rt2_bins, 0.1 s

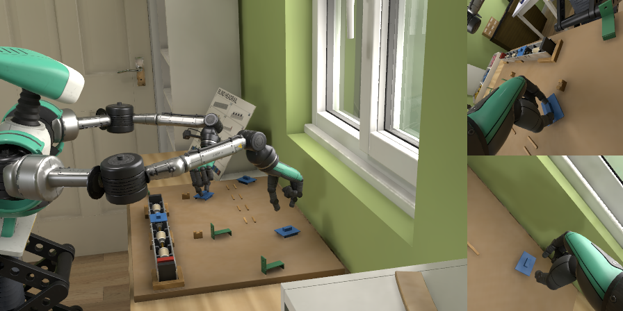R 764 -201 112, 0 -2 -100, 96 28 -1, 17, tips 15 24 124, 16 70 126, 6 44 75, -10 40 66, -21 39 60. L 592 145 44, 11 -11 -99, 64 77 -1, 9, tips 15 -30 124, 15 -64 126, 7 -44 69, -10 -40 61, -21 -40 55. Base. Camera 387 -1554 686, 17 94 -30, 98 -19 -4

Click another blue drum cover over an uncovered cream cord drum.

0 130 129 120 128 128 128 209 128 128 128 128 128 128 128 128 128 128 128 128 128 128 128 128 128 131 128 128 128 255 128 128 128 128 129 128 128 128 127 128 128 127 128 127 127 128 128 128
